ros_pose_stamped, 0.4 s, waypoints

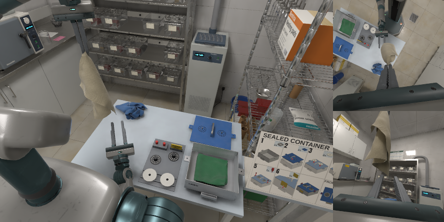R 522 122 210, 81 45 38, 48 -87 1, 38. L 553 214 582, 0 0 -100, -59 81 0, 2. Base. Camera -52 -285 912, 71 19 -68, 27 -96 2
right_pose: {position: {x: 0.5215, y: 0.1220, z: 0.2095}, orientation: {x: -0.540, y: -0.143, z: -0.804, w: 0.206}}
right_gripper: {position: 0.0377}
left_pose: {position: {x: 0.5526, y: 0.2140, z: 0.5818}, orientation: {x: -0.308, y: 0.951, z: -0.001, w: 0.002}}
left_gripper: {position: 0.0025}
base: {forward: 0.0000, left: 0.0000, turn_left: 0.000}

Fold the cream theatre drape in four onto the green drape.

right_pose: {position: {x: 0.5542, y: 0.1441, z: 0.2269}, orientation: {x: -0.540, y: -0.143, z: -0.804, w: 0.206}}
left_pose: {position: {x: 0.5531, y: 0.2142, z: 0.5816}, orientation: {x: -0.308, y: 0.951, z: -0.001, w: 0.002}}
left_gripper: {position: 0.0031}
base: {forward: 0.0000, left: -0.0002, turn_left: 0.000}
